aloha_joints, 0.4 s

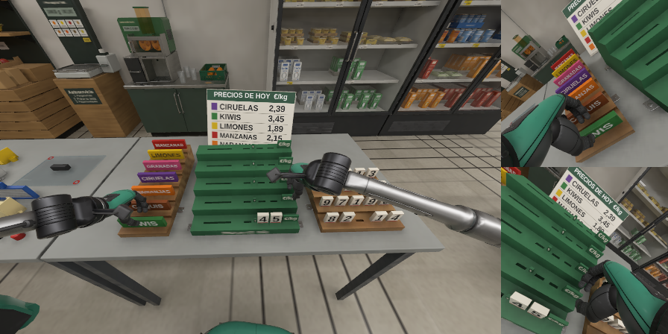R joints 64 47 -73 122 -147 78 -112, 472 -83 136, 7 3 -100, 99 10 7, 21, tips 14 29 124, 23 65 125, 6 65 125, -10 40 65, -22 39 58. L joints 50 105 -78 133 30 -35 73, 371 384 84, 7 0 -100, -99 -14 -7, 27, tips 15 -26 125, 24 -68 125, 6 -68 125, -10 -40 66, -22 -40 60. Torso joints 301. Base. Head 6 38. Camera 116 9 544, 74 8 -67, 11 -99 -1
[0.872, 1.836, -1.367, 2.314, 0.519, -0.618, 1.275, 0.29, 0.015, -0.026, 0.125, 0.024, -0.068, 0.125, 0.006, -0.068, 0.125, -0.010, -0.040, 0.066, -0.022, -0.040, 0.060, 1.124, 0.818, -1.283, 2.132, -2.565, 1.360, -1.949, 0.22, 0.014, 0.029, 0.124, 0.023, 0.065, 0.125, 0.006, 0.065, 0.125, -0.010, 0.040, 0.065, -0.022, 0.039, 0.058, 0.301, 0.000, 0.000, 0.000, 0.106, 0.662]

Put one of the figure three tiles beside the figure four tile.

[0.872, 1.836, -1.367, 2.313, 0.519, -0.619, 1.274, 0.29, 0.015, -0.026, 0.125, 0.024, -0.068, 0.125, 0.006, -0.068, 0.125, -0.010, -0.040, 0.066, -0.021, -0.039, 0.059, 1.129, 0.988, -1.236, 2.017, -2.433, 1.150, -2.137, 0.22, 0.015, 0.030, 0.124, 0.023, 0.065, 0.125, 0.006, 0.065, 0.125, -0.010, 0.040, 0.066, -0.021, 0.040, 0.059, 0.301, 0.000, 0.000, 0.000, 0.106, 0.662]
